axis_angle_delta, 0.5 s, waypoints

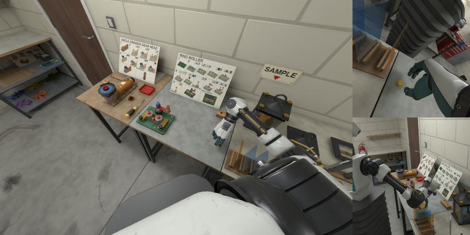R 276 -392 54, 0 1 -100, -49 87 1, 33, tips 15 23 125, 24 70 125, 6 71 125, -10 40 66, -22 39 60. Base. Head -22 52. Camera 59 -34 701, 57 -23 -79, -38 -93 0

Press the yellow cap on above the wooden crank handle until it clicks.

position: -0.9 -1.1 -2.0; rotation: -0.74 0.07 0.67 0.6; gripper: 3.3; thumb: 0.0 0.0 0.0; index: 0.0 0.0 0.0; middle: 0.0 0.0 0.0; ring: 0.0 0.0 0.0; little: 0.0 0.0 -0.1
base: 0.0 0.0 0.0
